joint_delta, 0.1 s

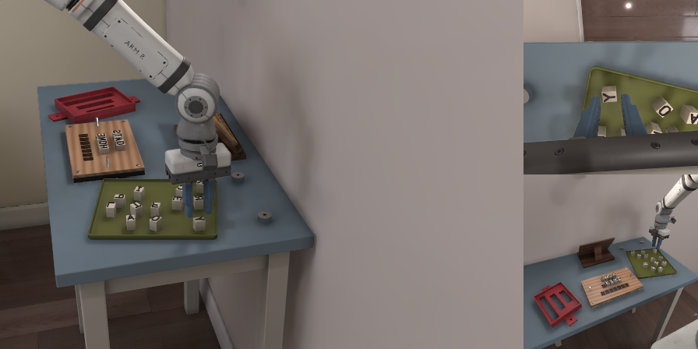R joints 18 38 95 0 47 66, 604 -181 911, 0 0 -100, -100 -9 0, 26. Torso joints 496. Base. Camera 368 -1226 1596, 28 82 -49, 95 -30 5

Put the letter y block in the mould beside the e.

R498505500500495502500
